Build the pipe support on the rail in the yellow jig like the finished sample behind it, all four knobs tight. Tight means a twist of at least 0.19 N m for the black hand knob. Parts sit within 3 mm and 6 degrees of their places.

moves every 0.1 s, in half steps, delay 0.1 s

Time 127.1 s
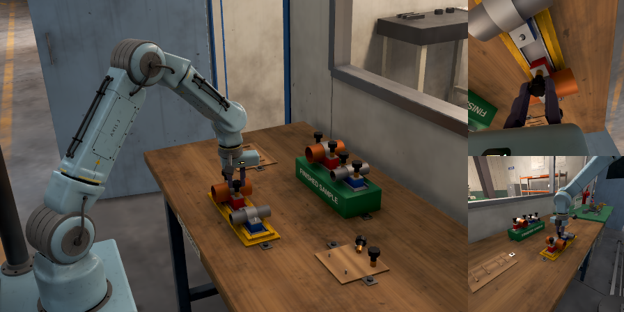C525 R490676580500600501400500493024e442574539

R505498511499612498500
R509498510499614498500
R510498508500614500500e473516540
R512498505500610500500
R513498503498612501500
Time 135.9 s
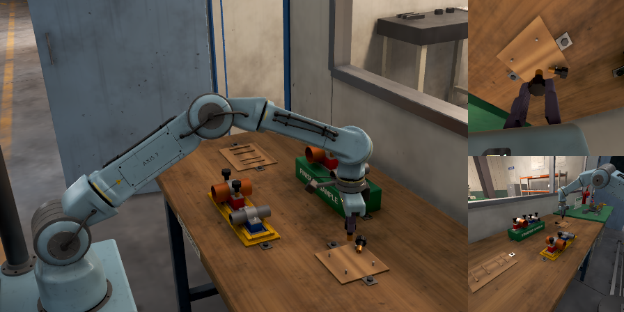C525 R561675520500600500505500600024e481600520

R453486533500428500500
R457488532500430500500
R457490532501428502500
R458490529501430502500
R458488528500430500500
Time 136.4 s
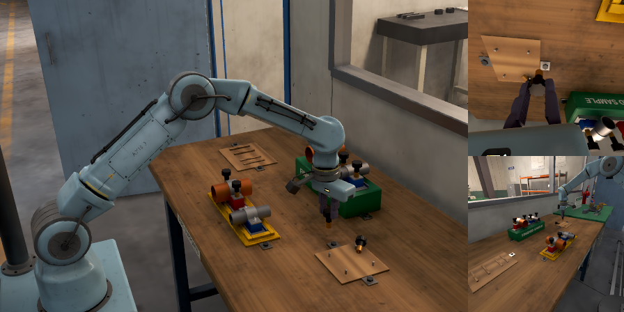C525 R546671530500600500434500575024e472588519

R458490529500428500500
R458492529501428502500
R458496529501430502500
R456498530500428500500
R457502532500428500500
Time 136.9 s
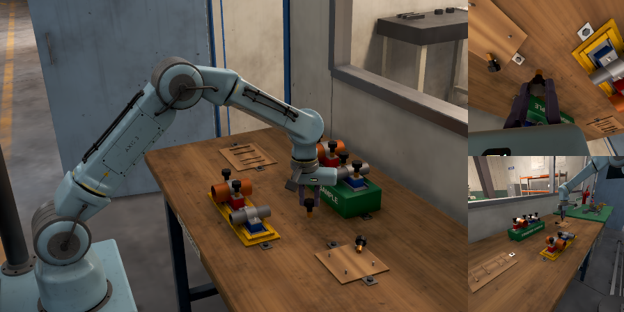C525 R535669538500600500401500517024e466580516

R457504532501430502500e481482499
R454502530501428502500
R455502532500428500500
R453504533500428500500
R451504535501428502500
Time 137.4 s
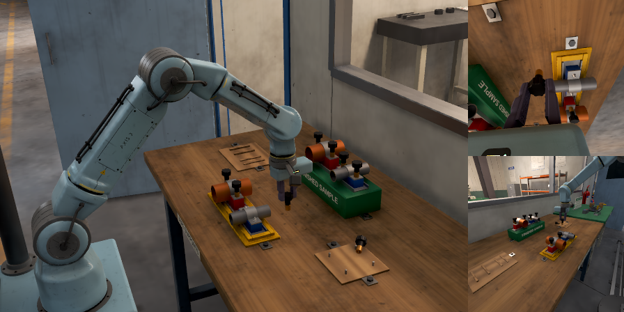C525 R522669547500600500413500450024e461575515

R449502536501430502500
R448502538500430500500
R442504540500430500500
R437506543501432502500
R446512539501446502500
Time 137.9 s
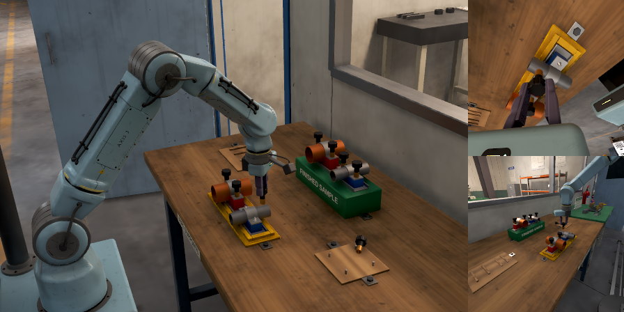C525 R507670557501600500465500406024e457572515

R465520526502466499500
R485520512500484500500
R495512503501494502500
R498504501500498500500
hold
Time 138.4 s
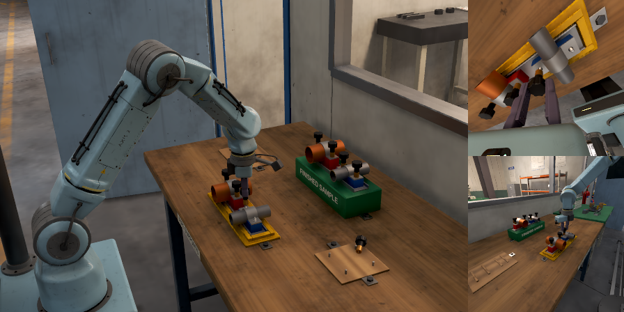C525 R499674563500600500495500400024e456572516

R498500501500500500500
hold
hold
R500500500498500501500
R500502500497500503500
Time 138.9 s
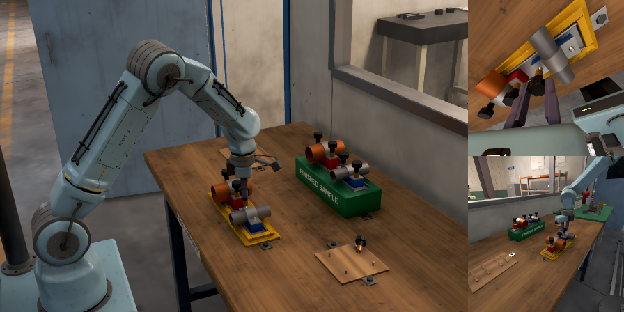C525 R499675563500600500495500400024e456572516

R500504500
R500506500
R500508500
R500510500
R500508500
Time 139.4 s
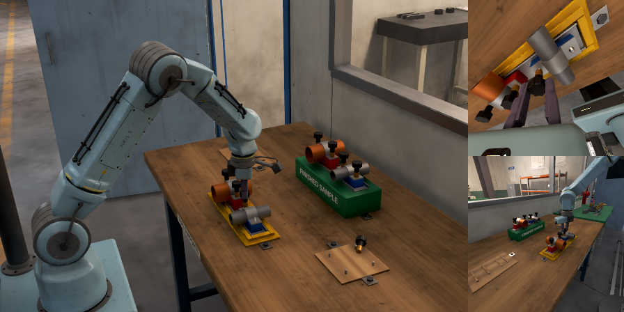C525 R499676563499600499495499400024e457573517

R500504500
R500502500
hold
hold
R498500501500526500500
R494500502500556500500
